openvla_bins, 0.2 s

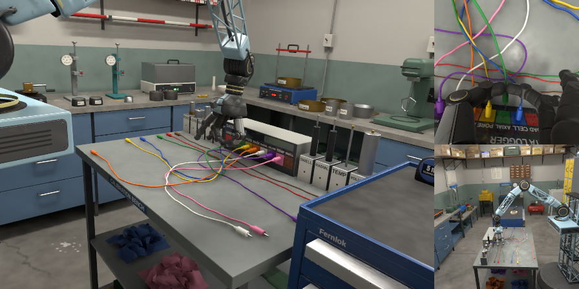R 25 2 1149, -17 97 19, -68 -26 68, 0, tips 0 -14 158, 30 110 168, 0 8 160, -30 111 168. Base. Camera 1242, 6 -95 -29

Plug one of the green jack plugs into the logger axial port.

130 129 131 126 127 128 0 128 128 128 128 128 128 128 128 128 128 128 128 128 128 128
